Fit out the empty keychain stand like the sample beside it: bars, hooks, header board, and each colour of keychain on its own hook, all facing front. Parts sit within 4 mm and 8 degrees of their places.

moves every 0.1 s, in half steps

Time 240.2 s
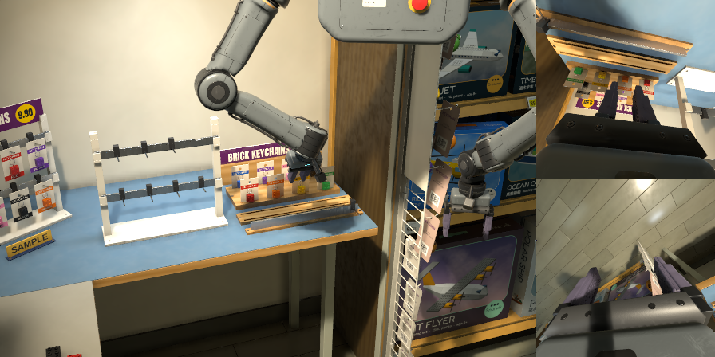C526 R632726623500600500401500516094e659608564 L522711683482582554405500468028e467620625

L594544524e594552514
L594544524500500500500e597544514
L594546524e599538517
L595546522e601530521
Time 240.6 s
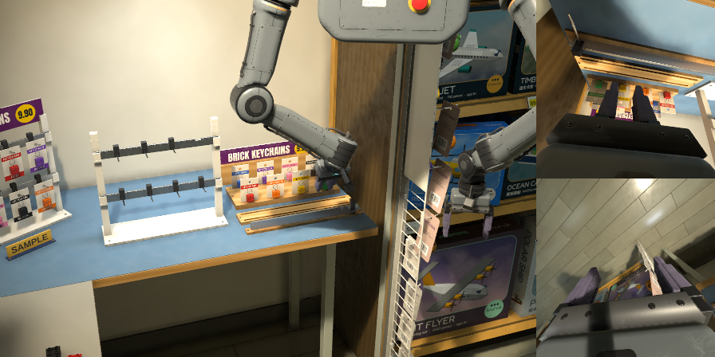C526 R632726623500600500401500516094e659607564 L543722689481582554405500468028e489630628

L594544524e602524522
L591540523500502500500e601516523
L584536523e598508526
L566526519e578502523
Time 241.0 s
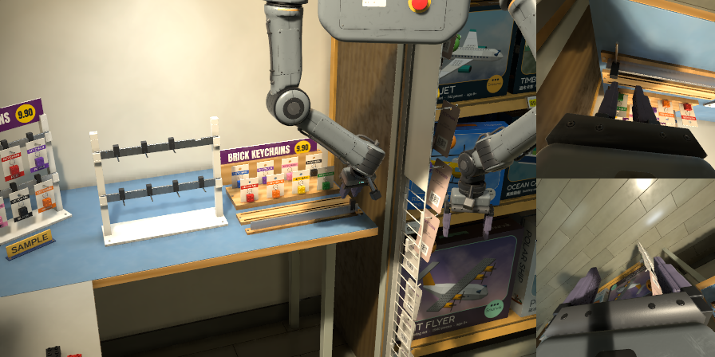C526 R632726623500600500401500516094e659607564 L562730694482582554405500469028e512633634

L544516513e552500517
L519508506
L506504501
hold
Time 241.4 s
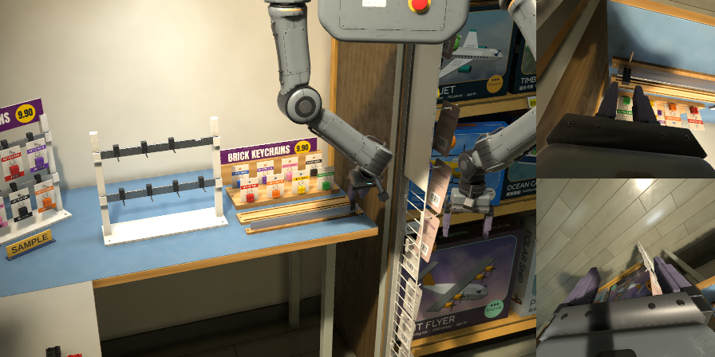C526 R632726623500600500401500516094e659608564 L566732695482582554405500469028e519633636

hold
L495518511502498499500
L493536517
L496536518
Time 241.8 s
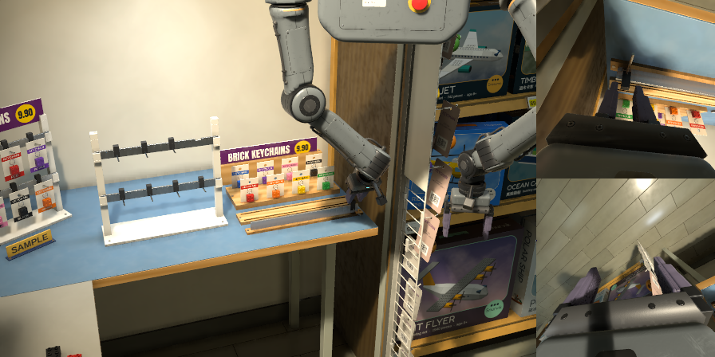C526 R632726623500600500401500516094e659608564 L565737698482582555405500468028e522633638

L498528511
L498516504
hold
hold
L499500498500500500472
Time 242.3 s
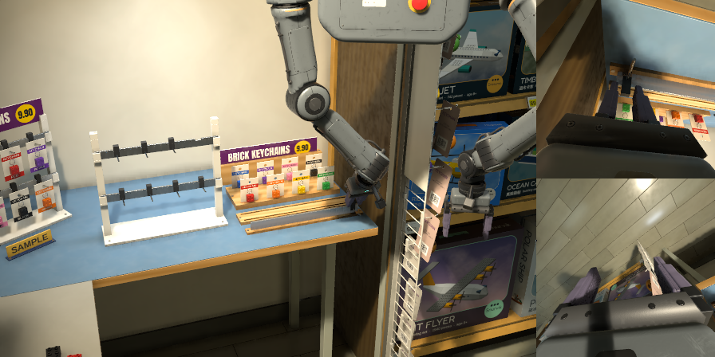C526 R632726623500600500401500516094e659607564 L565740699482582555405500468028e525633639

hold
L500500500
hold
hold
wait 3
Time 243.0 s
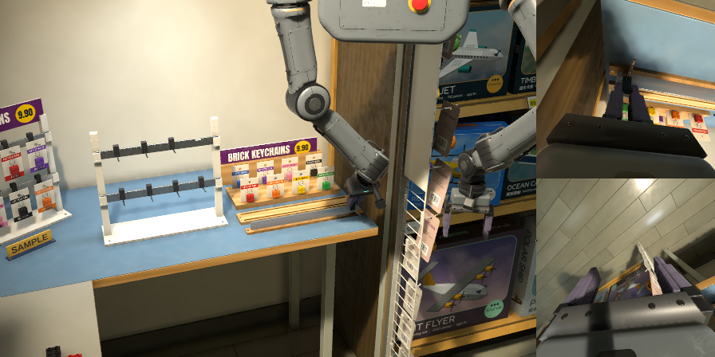C526 R632726623500600500401500516094e659607564 L565740699482582555405500468015e525633639

L501478502
L498456501
L485442496
L469438491501500502500e431504483
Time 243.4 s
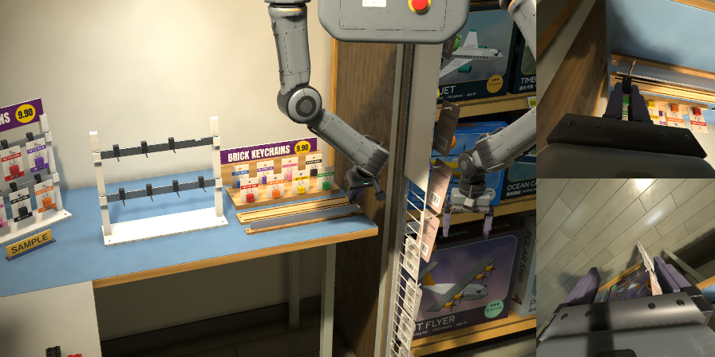C526 R632726623500600500401500516094e659607564 L564731699482582554405501468015e517634636

L444440484504500502500e416500482
L422446477505500504500e406492476
L410448474507500503500e404486476
L410448474e405480478
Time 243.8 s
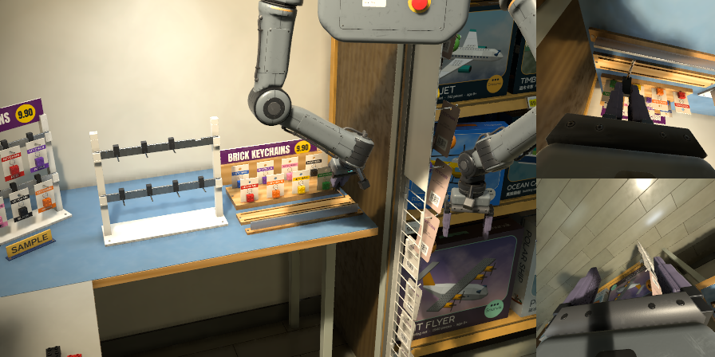C526 R632726623500600500401500516094e659607564 L549719694481580557405500468015e497632632

L409448477504500502500e409474480
L409448477507500503500e413470482
L410450474507500503500e419464470
L410450474507500503500e424458456
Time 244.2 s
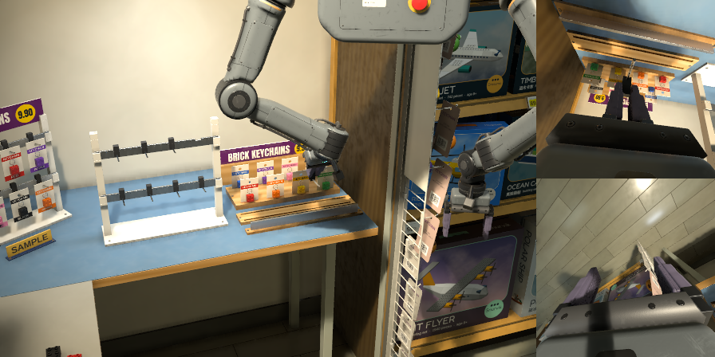C526 R632726623500600500401500516094e659608564 L529707689481578560405500469015e477625627

L410448474e428450448
L411448476505500504500e427444457
L411448476507500503500e430436462
L412448477507500503500e430432474
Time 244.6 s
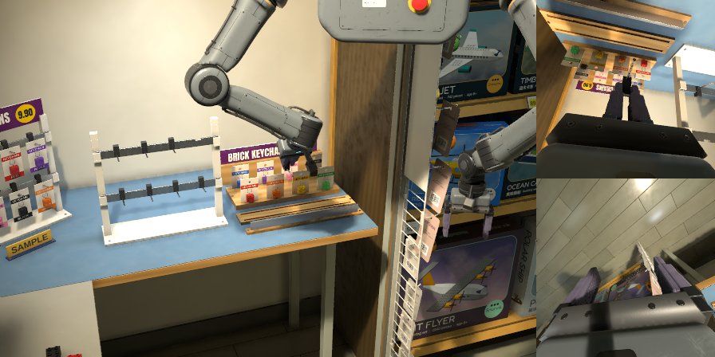C526 R632726623500600500401500516094e659608564 L510696683479575562405500469015e461613617

L412448474507500503500e427428491
L411448476e432420488
L411448476504498502500
L412448474507500503500
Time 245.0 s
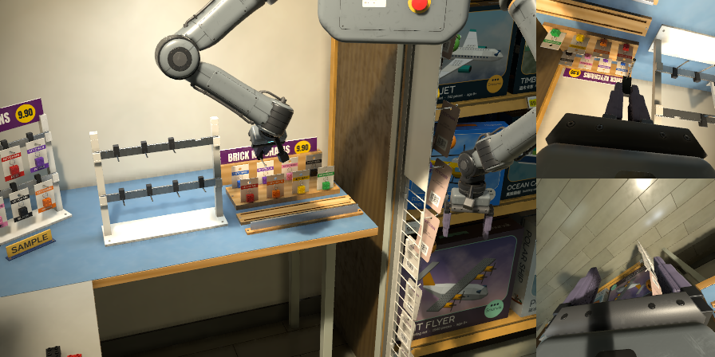C526 R632726623500600500401500516094e659608564 L490684677478573565405500468015e445595615

L414448476507500503500
L412450477504500502500
L412454484504500502500e452418567
L413462496504500502500e462426574
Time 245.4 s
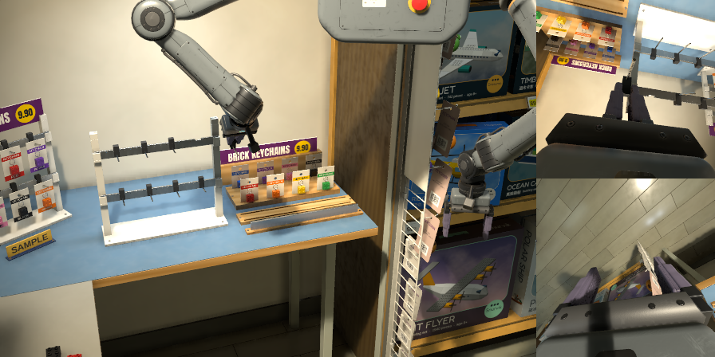C526 R632726623500600500401500516094e659608564 L471673672478570568405500469015e432575626

L418476517504498502500e473440576
L426490534e483452576
L434500545e492460570
L442506549500500500500
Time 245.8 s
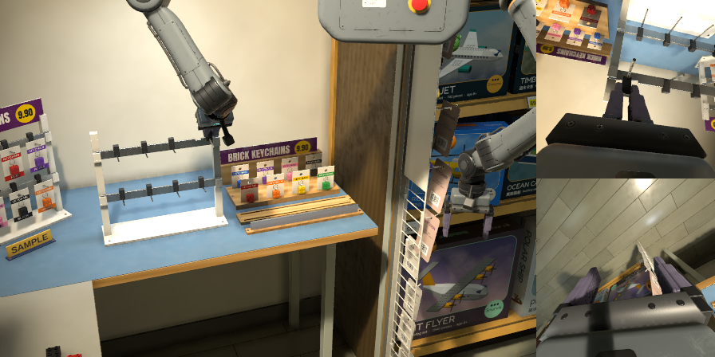C526 R632726623500600500401500516094e659608564 L454670679477569569405500468015e428564643

L453506541
L467504529
L483502515
hold
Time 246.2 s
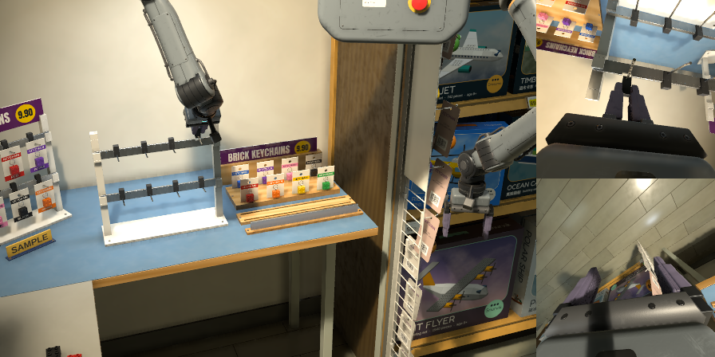C526 R632726623500600500401500516094e659608564 L446671686477569569405500468015e428559649

hold
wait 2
L501502502
L502508503
L502510503501500502500
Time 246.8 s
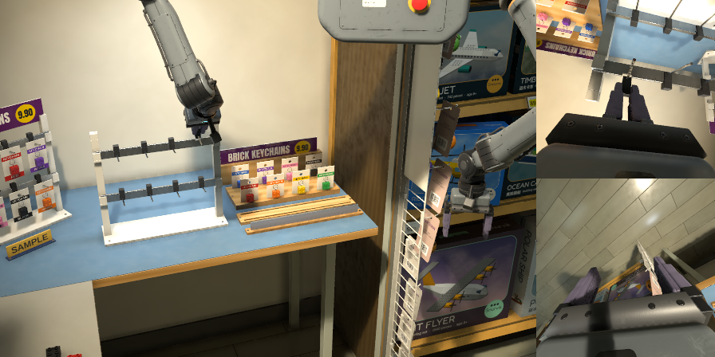C526 R632726623500600500401500516094e659608564 L447671686477569569405500468015e428560649

L501510502
L500510500
L498508501
L500504503
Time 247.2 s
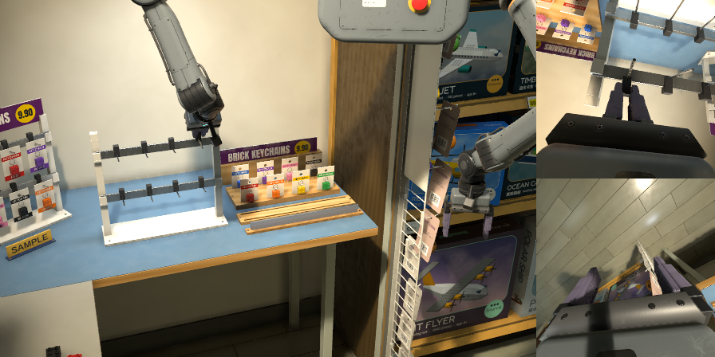C526 R632726623500600500401500516094e659608564 L447674686477568569405499468015e428562647

L499502506499500498500
L499502506496500498500
L499502506490500497500
L499504506486500495500
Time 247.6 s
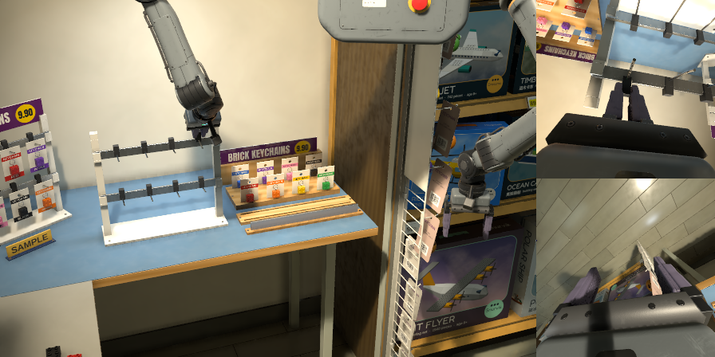C526 R632726623500600500401500516094e659608564 L447674687478571566405500468015e428559650

L497506507484500495500
L497508507484500495500
L498506504486500495500
L498508504489500498500
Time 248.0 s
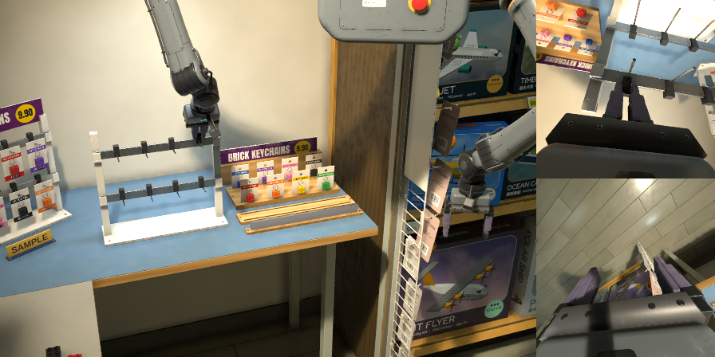C526 R632726623500600500401500516094e659608564 L447675688481580557405500469015e429551658

L498510504492500499500
L500508503494500499500
L498508501497500500500
L498506501
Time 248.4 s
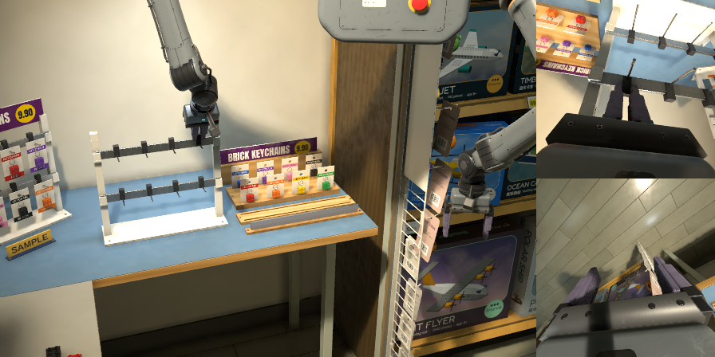C526 R632726623500600500401500516094e659608564 L446677688482583553405499469015e429550660

hold
hold
L501502502500500500513
hold
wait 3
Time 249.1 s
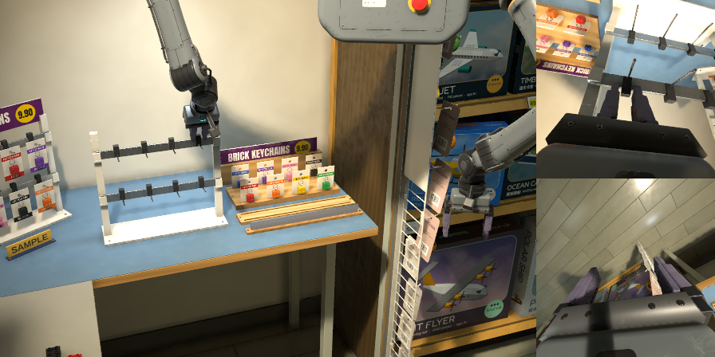C526 R632726623500600500401500516094e659608564 L446678688482583553405499468028e429550660

hold
L499500498
hold
hold
hold
